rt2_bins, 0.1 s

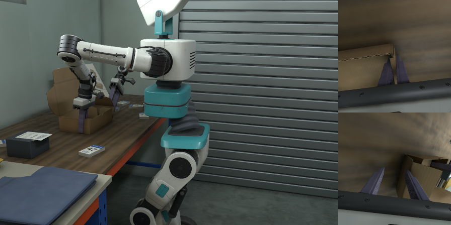R 437 -239 57, 7 61 -79, -2 79 61, 60. L 448 89 22, 15 -1 -99, 3 100 0, 9. Base. Camera -254 1376 483, 20 -95 -25, -98 -21 3

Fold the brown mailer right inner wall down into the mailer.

0 128 132 130 135 128 128 135 128 128 128 128 128 128 240 128 128 128
